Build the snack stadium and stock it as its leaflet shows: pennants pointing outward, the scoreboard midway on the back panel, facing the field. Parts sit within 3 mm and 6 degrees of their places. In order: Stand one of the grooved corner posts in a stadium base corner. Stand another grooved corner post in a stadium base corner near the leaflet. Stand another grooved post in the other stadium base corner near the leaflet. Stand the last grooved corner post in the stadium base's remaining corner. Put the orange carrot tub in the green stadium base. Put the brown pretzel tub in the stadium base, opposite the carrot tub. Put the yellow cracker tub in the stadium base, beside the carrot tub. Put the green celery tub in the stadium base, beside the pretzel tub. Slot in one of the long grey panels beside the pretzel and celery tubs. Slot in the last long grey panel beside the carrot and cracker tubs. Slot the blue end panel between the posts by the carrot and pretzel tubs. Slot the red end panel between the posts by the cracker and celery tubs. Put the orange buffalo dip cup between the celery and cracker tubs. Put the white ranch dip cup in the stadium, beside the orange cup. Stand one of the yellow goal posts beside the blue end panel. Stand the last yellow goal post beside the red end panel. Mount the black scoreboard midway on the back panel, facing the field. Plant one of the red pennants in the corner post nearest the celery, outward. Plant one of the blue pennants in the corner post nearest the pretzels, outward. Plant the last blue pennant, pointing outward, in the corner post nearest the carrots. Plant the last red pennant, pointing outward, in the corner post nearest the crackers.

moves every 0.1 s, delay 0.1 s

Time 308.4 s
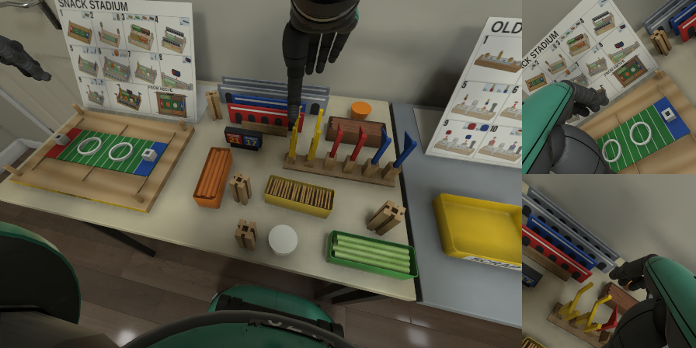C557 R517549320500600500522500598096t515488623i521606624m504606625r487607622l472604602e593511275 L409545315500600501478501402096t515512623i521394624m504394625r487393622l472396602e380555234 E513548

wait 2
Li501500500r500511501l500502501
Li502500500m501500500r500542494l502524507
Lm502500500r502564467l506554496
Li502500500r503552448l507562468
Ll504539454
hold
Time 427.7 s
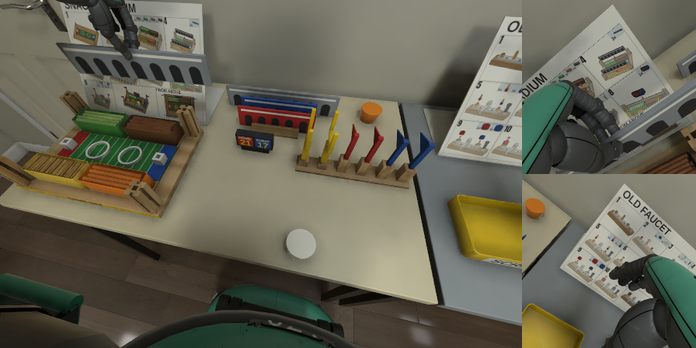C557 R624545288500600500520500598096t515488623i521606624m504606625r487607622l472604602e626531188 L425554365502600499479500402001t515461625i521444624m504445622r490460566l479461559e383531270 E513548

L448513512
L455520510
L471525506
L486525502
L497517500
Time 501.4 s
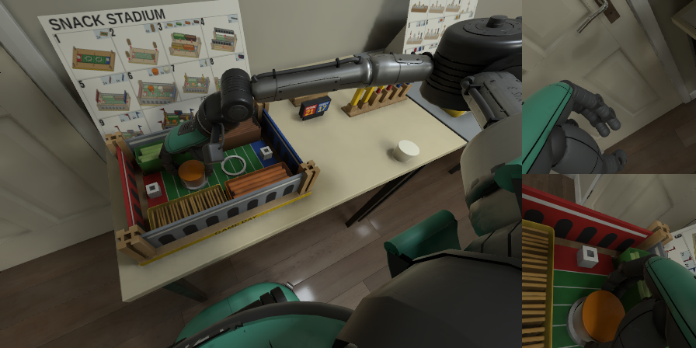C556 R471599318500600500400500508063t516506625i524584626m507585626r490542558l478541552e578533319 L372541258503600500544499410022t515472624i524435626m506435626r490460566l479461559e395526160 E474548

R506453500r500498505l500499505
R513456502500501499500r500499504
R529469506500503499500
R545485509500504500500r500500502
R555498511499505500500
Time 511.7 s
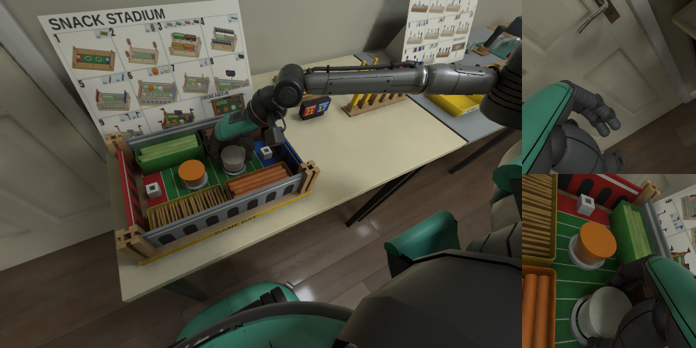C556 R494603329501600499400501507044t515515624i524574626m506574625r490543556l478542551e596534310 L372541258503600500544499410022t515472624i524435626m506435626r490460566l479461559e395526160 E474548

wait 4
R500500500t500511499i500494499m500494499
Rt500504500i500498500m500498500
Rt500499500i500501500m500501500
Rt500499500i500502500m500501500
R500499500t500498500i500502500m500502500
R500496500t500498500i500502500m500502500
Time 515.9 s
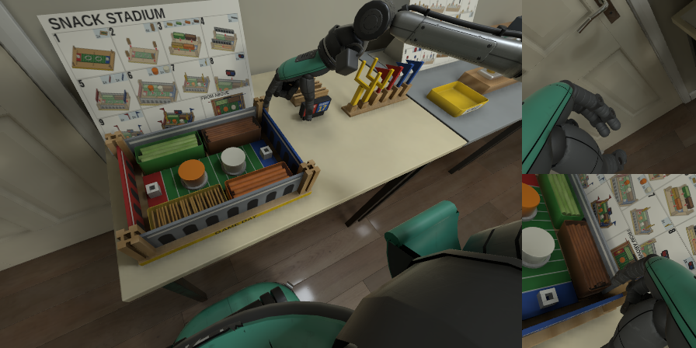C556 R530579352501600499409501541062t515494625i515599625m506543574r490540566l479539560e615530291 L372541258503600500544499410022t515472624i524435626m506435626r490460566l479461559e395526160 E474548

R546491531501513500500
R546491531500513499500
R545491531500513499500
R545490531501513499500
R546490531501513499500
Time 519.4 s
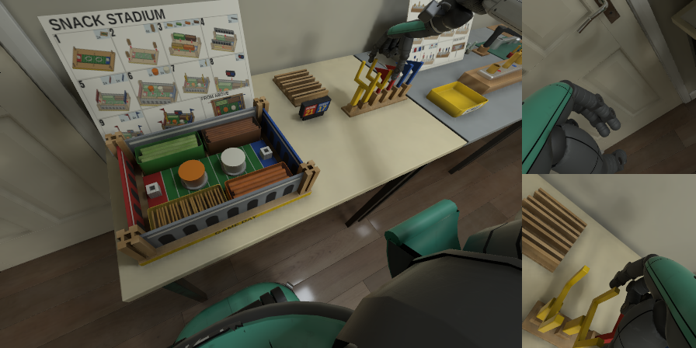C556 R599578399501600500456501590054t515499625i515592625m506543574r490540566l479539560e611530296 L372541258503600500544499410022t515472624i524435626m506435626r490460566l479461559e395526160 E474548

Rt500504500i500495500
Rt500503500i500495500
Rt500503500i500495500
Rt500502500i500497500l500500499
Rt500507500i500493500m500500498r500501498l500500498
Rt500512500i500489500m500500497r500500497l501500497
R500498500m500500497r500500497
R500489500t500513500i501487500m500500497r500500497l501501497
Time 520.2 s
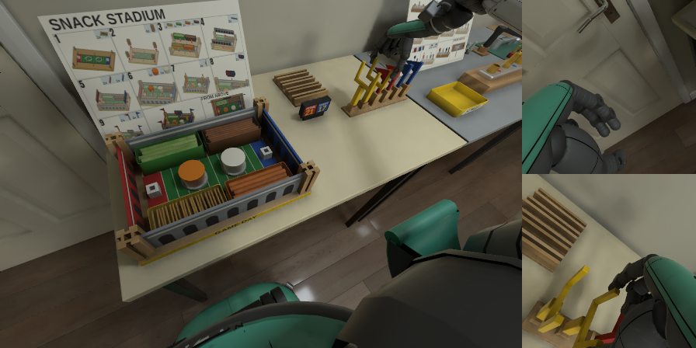C556 R599578399501600500456501590046t515504624i515586625m506543572r490540564l479539558e611530296 L372541258503600500544499410022t515472624i524435626m506435626r490460566l479461559e395526160 E474548

R500478500m500500497r500500497
R500471499m500500497r500500497l500500498
R500469499m500500497r500500497l500500498
R502468496
R505467492t501512500m500500497r500501497l500501498
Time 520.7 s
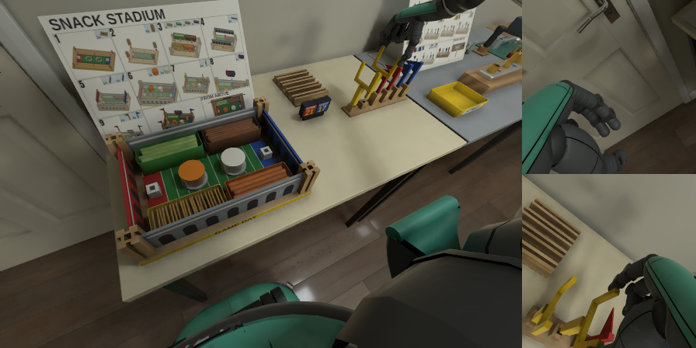C556 R599566399501600500456500590046t515504624i515586625m506544567r490540560l479540554e611528296 L372541258503600500544499410022t515472624i524435626m506435626r490460566l479461559e395526160 E474548

R513471480
R517477469m500500497l500501498
R508485459m500501498r499501498
R490490455
R471494457e517511468
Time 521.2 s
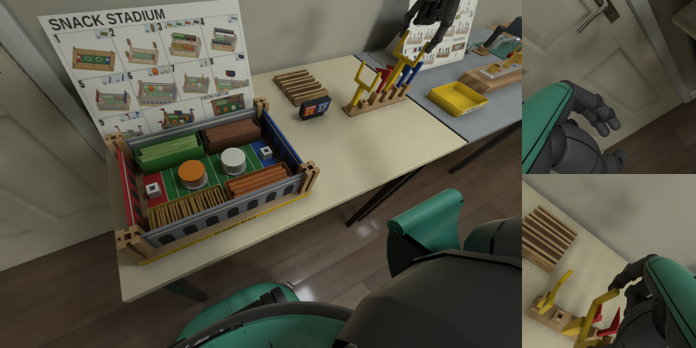C556 R603554386501600500456500590046t515504624i515586625m506544564r490541557l478541552e619529283 L372541258503600500544499410022t515472624i524435626m506435626r490460566l479461559e394526160 E474548

R457495463m500501499r500502499l500501499e511509477
R450496470e506506487
R448495473e504502493
R448497474e501502498
R448496474
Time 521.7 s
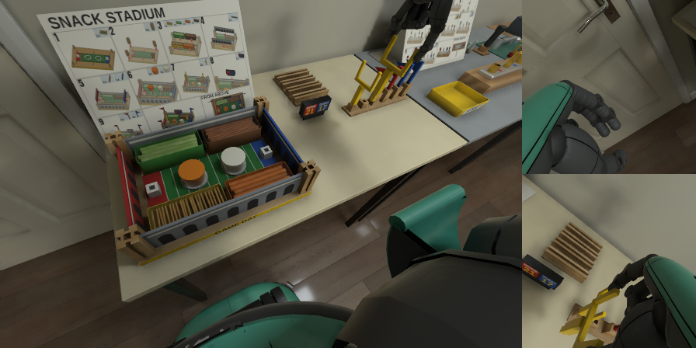C556 R581551369501600500457500590047t515504624i515586625m506545563r490543556l478542551e623532276 L372541258503600500544499410022t515472624i524435626m506435626r490460566l479461559e395526160 E474548

R448496475
R448495475
R448496475
R448496475
R449496475
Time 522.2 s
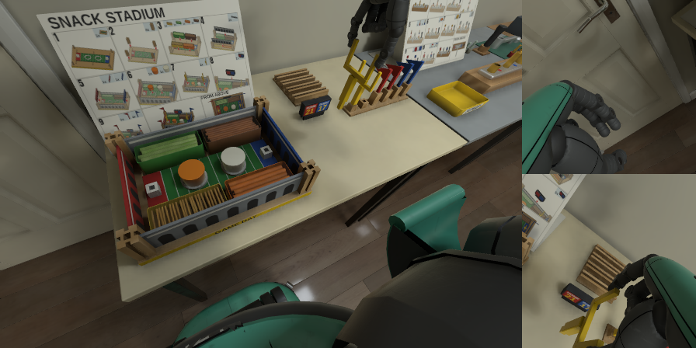C556 R554549356501600500457500590047t515504624i515586625m506545562r490543556l478542551e621530280 L372541258503600500544499410022t515472624i524435626m506435626r490460566l479461559e395526160 E474548

R449496475
R449496475
R449496475
R450499475e477487530
R453505477e477486528 Le501498499
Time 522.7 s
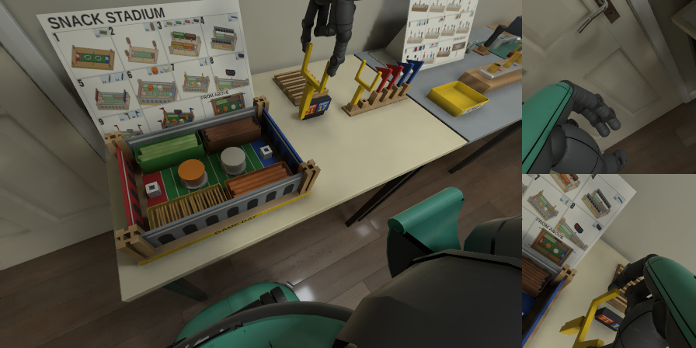C556 R531547345501600500457500590047t515504624i515586625m506545562r490543556l478542551e615526291 L372541258503600500544499410022t515472624i524435626m506435626r490460566l479461559e395526160 E474548

R464520482
R478534489
R490536495
R497530498
R500518499
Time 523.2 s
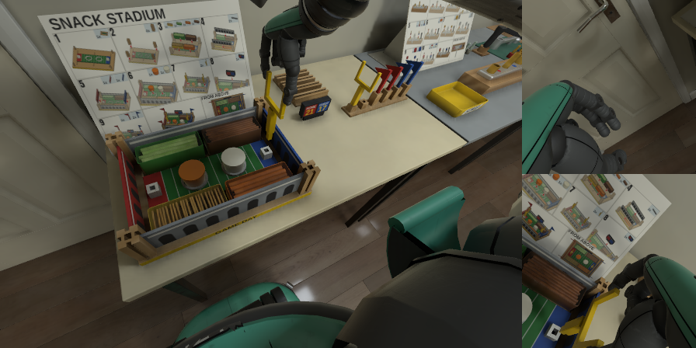C556 R514560337501600500457500590047t515504624i515586625m506545562r490543556l478542551e608525300 L372541258503600500544499410022t515472624i524435626m506435626r490460566l479461559e395526160 E474548

R501506500
hold
hold
R500503502499500500500
R499506504
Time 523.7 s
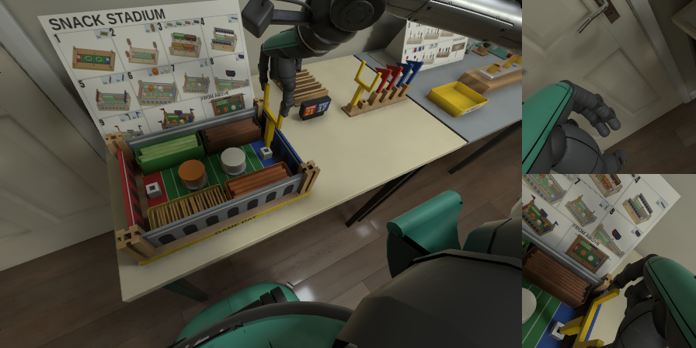C556 R515563337501600500457500590047t515504624i515586625m506545562r490543556l478542551e608526299 L372541258503600500544499410022t515472624i524435626m506435626r490460566l479461559e395526160 E474548

R499507504
R500506503
R500506501
R500505500
R500503500
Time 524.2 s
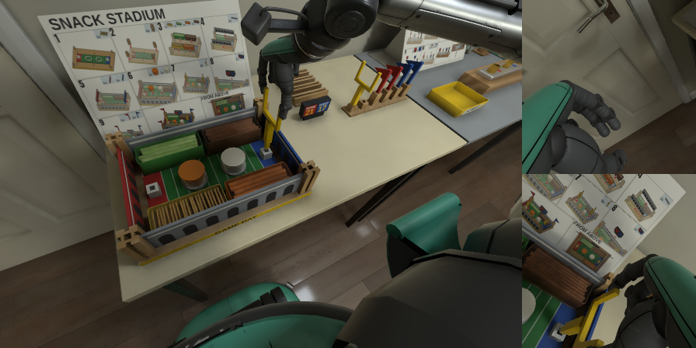C556 R514567339501600499457501590047t515504624i515586625m506545562r490543556l478542551e608527300 L372541258503600500544499410022t515472624i524435626m506435626r490460566l479461559e395526160 E474548

hold
R500500500
hold
hold
R500503500
R501506500
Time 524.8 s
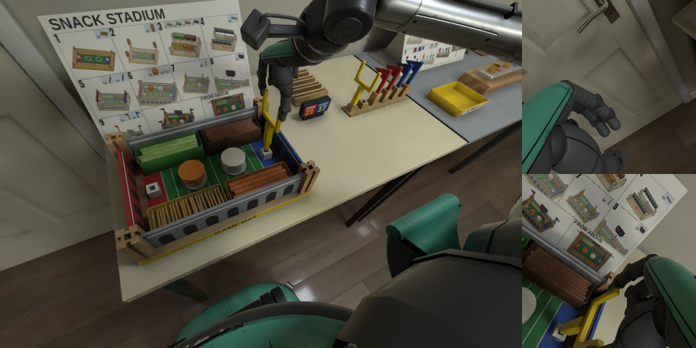C556 R514567339501600500457501590047t515504624i515586625m506545562r490543556l478542551e608527300 L372541258503600500544499410022t515472624i524435626m506435626r490460566l479461559e395526160 E474548

R501509500
R500510500
R500512500
R500512499
hold
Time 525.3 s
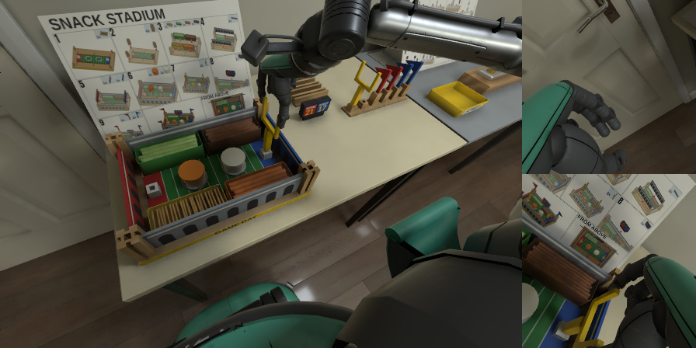C556 R514573339501600499457501590047t515504624i515586625m506545562r490543556l478542551e608528299 L372541258503600500544499410022t515472624i524435626m506435626r490460566l479461559e395526160 E474548

R500502500
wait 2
Rt501510500i501491500
R500501500t500503500i500497500
Rt500499500i500501500
Rt500499500i500501500
Rt500498500i500502500
Rt500498500i500502500
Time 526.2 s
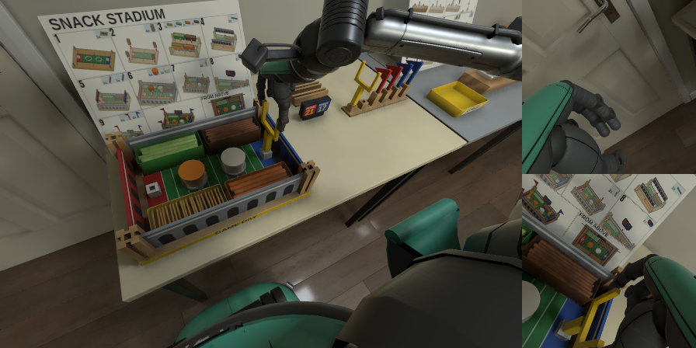C556 R514574339501600499457501590050t515502624i515588625m506545562r490543556l478542551e608528299 L372541258503600500544499410022t515472624i524435626m506435626r490460566l479461559e395526160 E474548

Rt500494500i500507500m500499502r500499501l500499501
Rt500492500i500510500m500499505r500499502
Rt500494500i500509500m500500506r500498506l501498505
Rm500500506r500499504l501499504
Rm500500506r500498507l501498506
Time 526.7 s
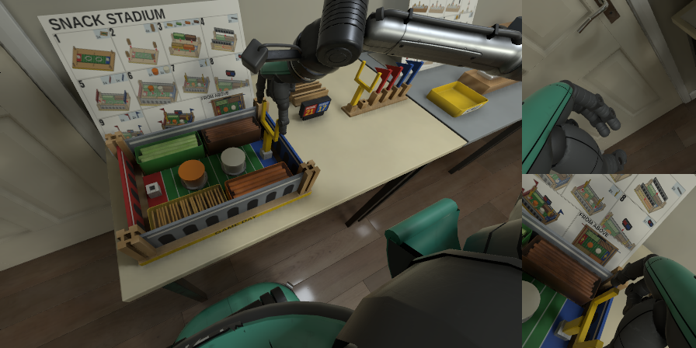C556 R514574339501600500457501590063t515494624i515599625m506545568r490541559l478540554e608528299 L372541258503600500544499410022t515472624i524435626m506435626r490460566l479461559e395526160 E474548

Rm500499505r500499505
R500499500l500499504
R500498500r500500502
R500495500m500500501
R500486500
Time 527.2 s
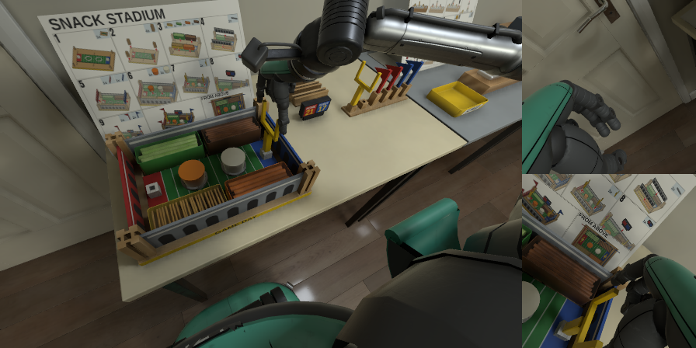C556 R514574339501600500457501590063t515494624i515600625m506544573r490540566l478539559e608528299 L372541258503600500544499410022t515472624i524435626m506435626r490460566l479461559e395526160 E474548

R502477501
R510472507
R521474515
R533484525
R542495532
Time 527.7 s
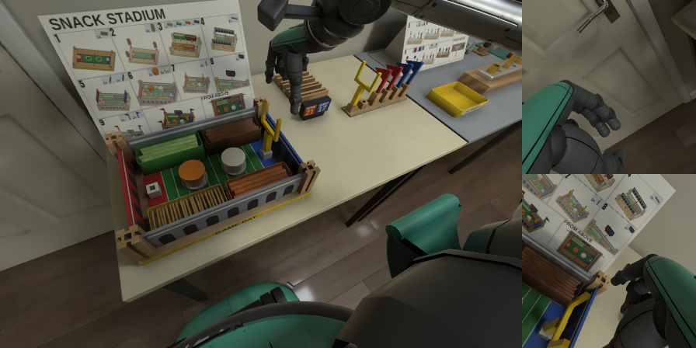C556 R522562344501600500457501590063t515494624i515600625m506544574r490540566l478539560e612527295 L372541258503600500544499410022t515472624i524435626m506435626r490460566l479461559e395526160 E474548

R546501535
R547501535501500500500
R546501535
R546501535
R546501535
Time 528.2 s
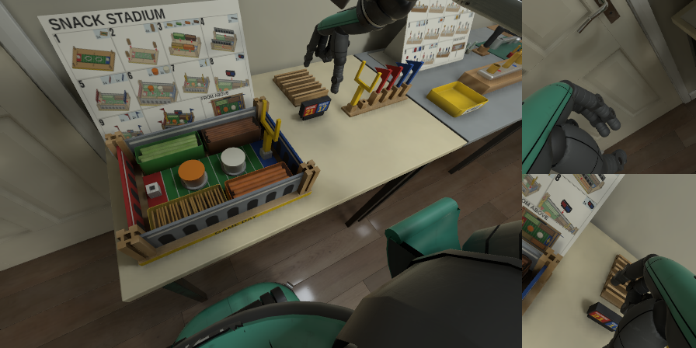C556 R546563362501600500456501590063t515494624i515600625m506544574r490540566l478539560e618529285 L372541258503600500544499410022t515472624i524435626m506435626r490460566l479461559e395526160 E474548

R546502535
R546502535501501500500
R546502535
R546501535
R545501535
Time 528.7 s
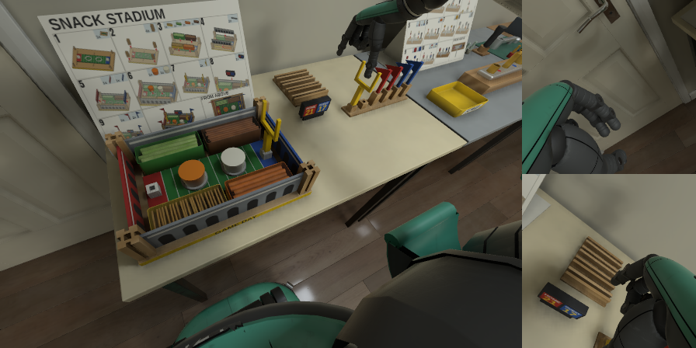C556 R569564380501600500457501590063t515494624i515600625m506544574r490540566l478539560e618529286 L372541258503600500544499410022t515472624i524435626m506435626r490460566l479461559e395526160 E474548

R545502534
R543503532
R531510523
R517516513
R507513505
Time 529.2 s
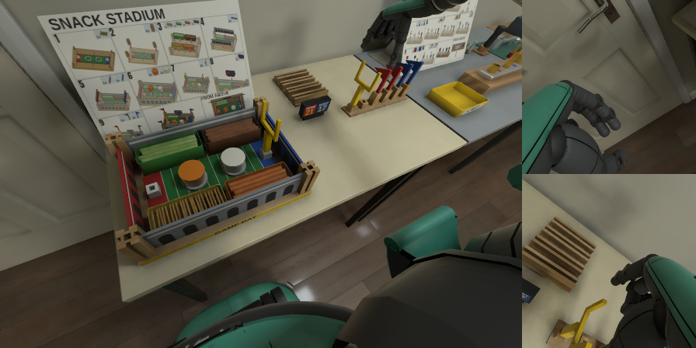C556 R587568393501600499457501590063t515494624i515600625m506544574r490540566l478539560e615529291 L372541258503600500544499410022t515472624i524435626m506435626r490460566l479461559e395526160 E474548

hold
R500500500
hold
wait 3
R499500499
hold
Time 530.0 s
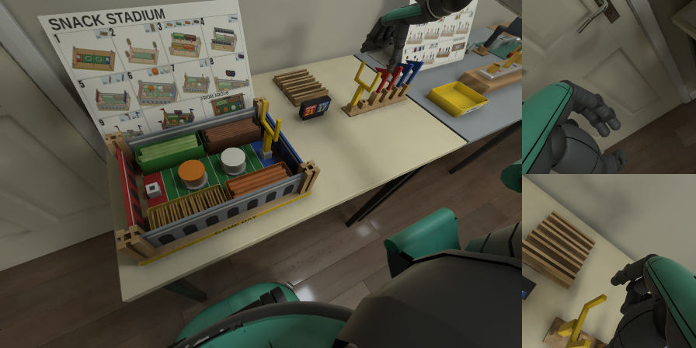C556 R588569393501600500457500590063t515494624i515600625m506544574r490540566l478539560e615529291 L372541258503600500544499410022t515472624i524435626m506435626r490460566l479461559e395526160 E474548

hold
hold
R501503502
R502507504
R502512504500499500500
R501514502
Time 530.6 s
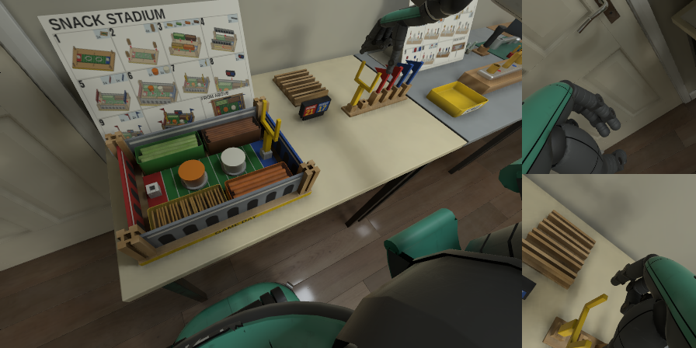C556 R588570394501600500457500590063t515494624i515600625m506544574r490540566l478539560e614530292 L372541258503600500544499410022t515472624i524435626m506435626r490460566l479461559e395526160 E474548

R500516500
R500515500
R500510499
R500503500
hold
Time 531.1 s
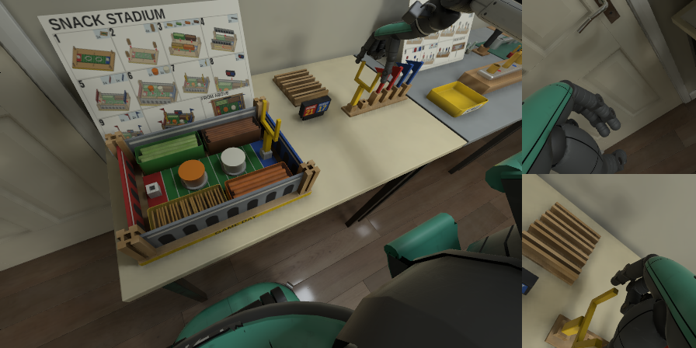C556 R588577395501600500456500590063t515494624i515600625m506544574r490540566l478539560e614530292 L372541258503600500544499410022t515472624i524435626m506435626r490460566l479461559e395526160 E474548

hold
hold
hold
R501499500
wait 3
Rt500505500i500495500
hold
Rt500505500
Rt500505500i500496500
